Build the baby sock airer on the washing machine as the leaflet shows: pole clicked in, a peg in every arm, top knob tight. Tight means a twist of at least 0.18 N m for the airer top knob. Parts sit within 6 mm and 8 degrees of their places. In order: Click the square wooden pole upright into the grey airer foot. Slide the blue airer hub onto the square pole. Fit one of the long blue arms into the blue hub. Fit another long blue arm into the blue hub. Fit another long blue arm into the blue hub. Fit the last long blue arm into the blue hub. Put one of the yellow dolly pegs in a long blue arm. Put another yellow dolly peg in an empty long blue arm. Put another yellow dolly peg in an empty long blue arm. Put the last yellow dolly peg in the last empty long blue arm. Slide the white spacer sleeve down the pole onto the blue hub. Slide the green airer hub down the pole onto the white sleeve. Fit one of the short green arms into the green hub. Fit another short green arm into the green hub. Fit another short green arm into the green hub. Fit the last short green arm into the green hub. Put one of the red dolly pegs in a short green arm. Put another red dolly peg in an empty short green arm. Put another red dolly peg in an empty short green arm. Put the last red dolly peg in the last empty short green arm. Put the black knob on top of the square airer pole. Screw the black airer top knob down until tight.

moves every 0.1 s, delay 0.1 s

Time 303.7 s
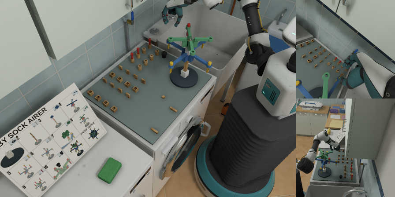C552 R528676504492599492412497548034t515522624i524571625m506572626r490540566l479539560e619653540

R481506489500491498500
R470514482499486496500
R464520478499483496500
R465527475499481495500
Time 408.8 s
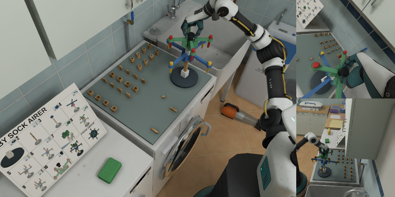C552 R551684491500600500403500525027t515526624i524568625m506568626r490541557l478541552e635679454

R501498499500497500500t500499500i500499500m500499500r500500501l500500501
R502498498500493500500t500498500i500502500m500502500r500499501l500499501
R502498498500489500500t500496500i500504500m500504500
R502499499500482500500t500494500i500506500m500507500r500500502l500500501
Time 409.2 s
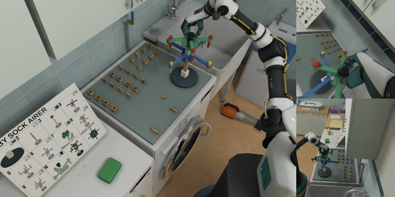C552 R552684491500600500402500520030t516525624i524569625m506569626r490541558l478541552e635676453

R502499499500474500500i500505500m500506499r500499504l501498503
R501498498500468500500m500503499
R500497498500467500500m500500499r500498503l501498503
R499497498500469501500m500499500r500500502l500500502
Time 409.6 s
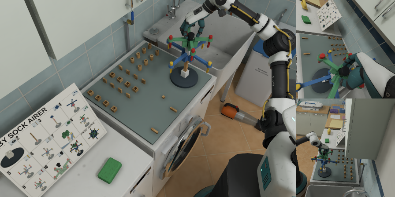C552 R552685492501600500401501487041t515519624i524575625m506576625r491540561l479539555e633660448

R499497498500471501500r500500502l500500502
R500498498500480501500r500500502l500500502
R500498497500491501500
Rr500500502l500500502
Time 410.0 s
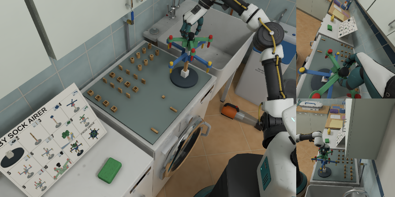C552 R551684492501600500413501451042t515519624i524575625m506575625r491539564l479538558e614650442

hold
Rr499501501l500501501
Rt500504500i500495500m500496500
hold
